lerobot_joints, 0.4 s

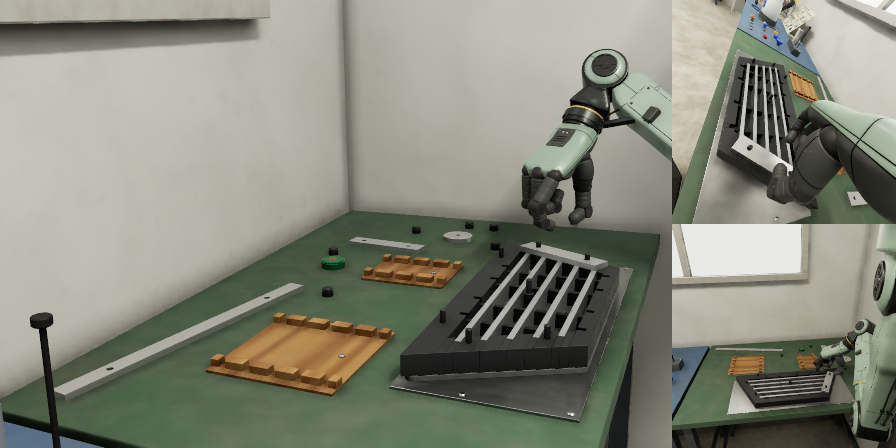R joints 29 4 120 41 -112 -62, 463 -67 89, 0 1 -100, 60 80 0, 24, tips 22 26 129, 22 86 131, 8 52 89, -13 48 79. Torso joints 726. Base. Camera 426 1174 417, 31 -92 -25, -95 -31 -4
{"j1.pos": 28.7, "j2.pos": 4.3, "j3.pos": 119.9, "j4.pos": 40.5, "j5.pos": -112.5, "j6.pos": -61.8, "grip.pos": 21, "thumb_x.pos": 22.3, "thumb_y.pos": 26.3, "thumb_z.pos": 128.9, "index_x.pos": 22.3, "index_y.pos": 86.4, "index_z.pos": 130.6, "middle_x.pos": 7.9, "middle_y.pos": 52.1, "middle_z.pos": 88.7, "ring_x.pos": -13.3, "ring_y.pos": 48.1, "ring_z.pos": 79.0, "t1.pos": 726.4, "forward.pos": 0.0, "left.pos": 0.0, "turn_left.pos": 0.0}

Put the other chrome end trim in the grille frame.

{"j1.pos": 28.7, "j2.pos": 4.5, "j3.pos": 119.9, "j4.pos": 40.6, "j5.pos": -112.8, "j6.pos": -61.5, "grip.pos": 21, "thumb_x.pos": 22.4, "thumb_y.pos": 26.5, "thumb_z.pos": 128.9, "index_x.pos": 22.2, "index_y.pos": 86.9, "index_z.pos": 130.6, "middle_x.pos": 7.9, "middle_y.pos": 52.1, "middle_z.pos": 88.4, "ring_x.pos": -13.3, "ring_y.pos": 48.4, "ring_z.pos": 79.8, "t1.pos": 726.4, "forward.pos": 0.6, "left.pos": 0.0, "turn_left.pos": 0.0}
